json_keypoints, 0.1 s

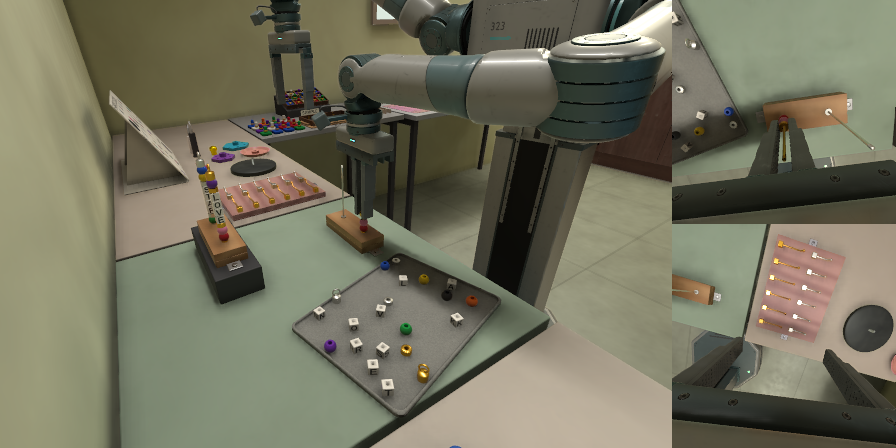R 459 -422 254, 0 0 -100, 0 -100 0, 128. L 530 -71 81, 0 0 -100, -14 -99 0, 15. Base. Camera 970 408 400, -53 -70 -47, -78 62 -4
{"right": {"points": [459.3, -422.1, 374.3, 459.2, -347.9, 254.4, 459.0, -495.9, 254.2]}, "left": {"points": [530.8, -70.7, 201.0, 528.0, -87.8, 81.0, 532.9, -53.5, 81.0]}, "base": [0.0, 0.0, 0.000]}

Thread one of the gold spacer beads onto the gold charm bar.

{"right": {"points": [459.1, -422.2, 374.3, 459.1, -347.9, 254.5, 458.8, -495.9, 254.1]}, "left": {"points": [531.2, -71.1, 194.4, 527.4, -93.6, 74.4, 533.9, -48.5, 74.4]}, "base": [0.0, -0.1, 0.000]}
